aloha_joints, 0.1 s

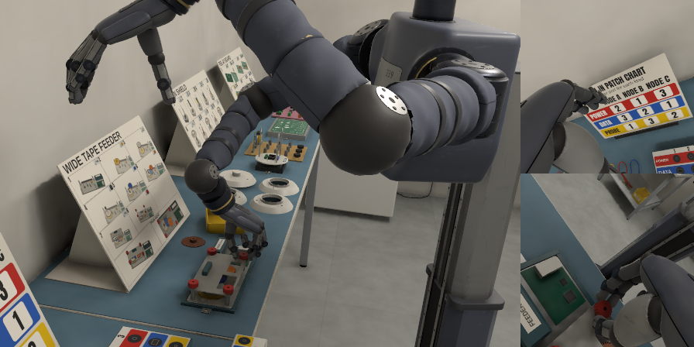R joints 55 32 -91 93 89 -94 -125, 342 -150 50, 0 0 -100, -99 -15 0, 16, tips 15 33 124, 24 63 125, 6 63 125, -10 40 65, -21 39 59. L joints 92 51 -58 103 70 -98 44, 560 254 503, 0 0 -100, -100 0 0, 96, tips 15 12 123, 21 -106 124, 4 -106 125, -13 -107 122, -28 -104 102. Torso joints 862. Base. Camera 475 1068 699, -12 -93 -35, -99 10 7
[1.600, 0.889, -1.006, 1.796, 1.218, -1.709, 0.774, 1.00, 0.015, 0.012, 0.123, 0.021, -0.106, 0.124, 0.004, -0.106, 0.125, -0.013, -0.107, 0.122, -0.028, -0.104, 0.102, 0.964, 0.555, -1.591, 1.626, 1.553, -1.643, -2.189, 0.16, 0.015, 0.033, 0.124, 0.024, 0.063, 0.125, 0.006, 0.063, 0.125, -0.010, 0.040, 0.065, -0.021, 0.039, 0.059, 0.862, 0.000, 0.000, 0.000]

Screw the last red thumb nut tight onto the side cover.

[1.599, 0.890, -1.006, 1.799, 1.218, -1.708, 0.776, 1.00, 0.015, 0.012, 0.123, 0.021, -0.106, 0.124, 0.004, -0.106, 0.125, -0.013, -0.107, 0.122, -0.028, -0.104, 0.102, 0.905, 0.660, -1.506, 1.648, 1.632, -1.475, -1.930, 0.00, 0.016, 0.041, 0.122, 0.023, 0.059, 0.124, 0.006, 0.060, 0.124, -0.010, 0.040, 0.062, -0.020, 0.039, 0.056, 0.862, 0.000, 0.000, 0.000]
